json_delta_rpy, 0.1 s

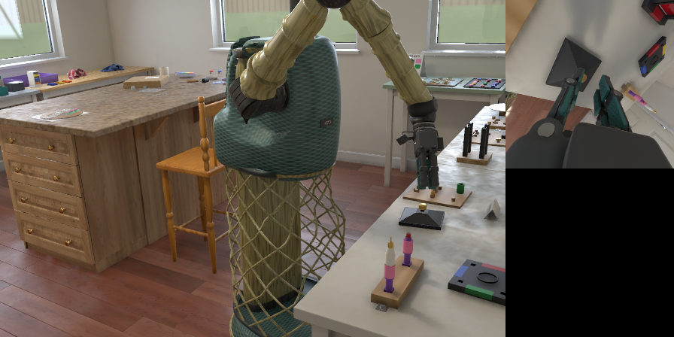R 619 -11 112, 38 -35 -86, 59 -62 51, 30. Base. Camera 1441 -1271 655, -76 57 -32, 62 79 -5

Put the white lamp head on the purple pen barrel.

{"arm": {"position": {"x": -9.4, "y": 19.4, "z": -2.1}, "rotation": {"roll": 1.2, "pitch": 4.5, "yaw": 5.6}}}
